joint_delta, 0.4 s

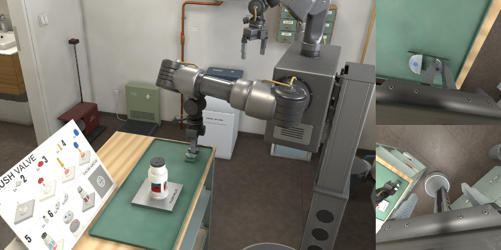R joints 157 50 -113 141 -77 49 -154, 314 -310 382, 0 0 -100, -48 -88 0, 110. L joints 95 -1 -119 99 -61 1 17, 450 21 31, 0 0 -100, 15 -99 0, 19. Torso joints 789. Camera -42 1214 838, 35 -81 -47, -91 -41 2

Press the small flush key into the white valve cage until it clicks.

R501498501499501502501500 L575562531588477540520482
